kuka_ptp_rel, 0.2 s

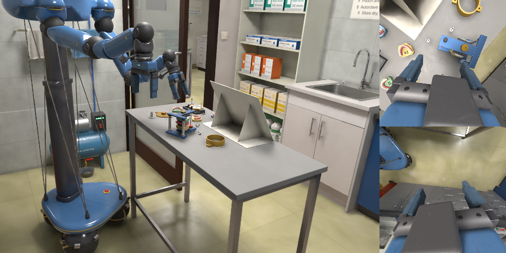R joints 20 75 37 0 -112 -90, 707 -447 343, 0 0 -100, 94 -35 0, 94. L joints -11 30 97 -1 -104 0, 646 110 201, 39 -6 -92, -18 -98 -1, 94. Torso joints 736. Base. Camera 1282 -1527 648, -31 89 -34, 94 35 4

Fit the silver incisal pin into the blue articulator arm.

END
